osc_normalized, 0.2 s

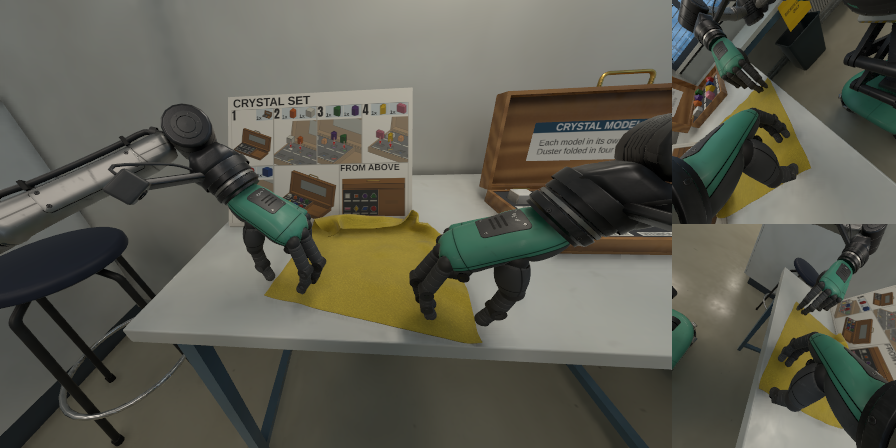R 487 -109 29, 1 2 -100, 20 98 2, 42, tips 15 18 124, 24 76 125, 7 75 125, -10 40 66, -21 39 59. L 531 118 31, 0 1 -100, 23 97 1, 42, tips 15 -18 124, 24 -75 125, 6 -75 125, -10 -40 66, -21 -39 59. Base. Head 6 5. Camera 293 10 266, 85 10 -51, 9 -99 -5

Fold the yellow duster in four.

[-0.010, 0.019, -0.080, -0.007, 0.000, 0.000, 0.11, 0.000, 0.000, 0.000, 0.000, 0.000, 0.000, 0.000, 0.000, 0.000, 0.000, 0.000, 0.000, 0.000, 0.000, 0.000, -0.002, 0.006, -0.070, -0.001, 0.007, 0.000, 0.11, 0.000, 0.000, 0.000, 0.000, 0.000, 0.000, 0.000, 0.000, 0.000, 0.000, 0.000, 0.000, 0.000, 0.000, 0.000, 0.000, 0.000, 0.000, 0.000, 0.000]
